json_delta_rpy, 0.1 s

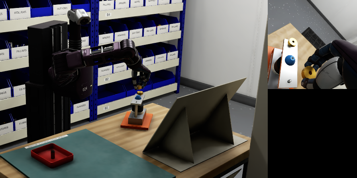R 494 -225 184, 1 -1 -100, 28 96 0, 18, tips 12 21 104, 21 52 106, 4 53 105, -8 35 47, -18 34 43. Base. Camera 1176 -1876 759, -37 87 -31, 91 40 4

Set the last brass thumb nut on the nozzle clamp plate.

{"arm": {"position": {"x": 0.5, "y": -0.2, "z": -14.0}, "rotation": {"roll": 0.1, "pitch": 0.1, "yaw": 3.1}, "grip": 0.04}}
